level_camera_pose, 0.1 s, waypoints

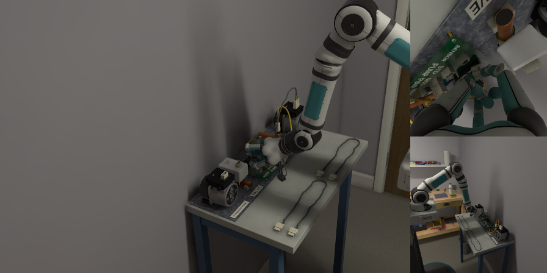R 93 948 1367, -65 61 45, -46 -79 41, 38, tips 0 28 100, 14 0 144, 16 22 108, -15 20 147, -14 -5 145. Base. Camera 1010, -5 52 85, 100 9 0
R523737592435561545454421541038t500500500i500500500m500500500r500500500l500500500 B500500500

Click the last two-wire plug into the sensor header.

R523738592433558547453419534038i488499494m500500501r501500500l511504493
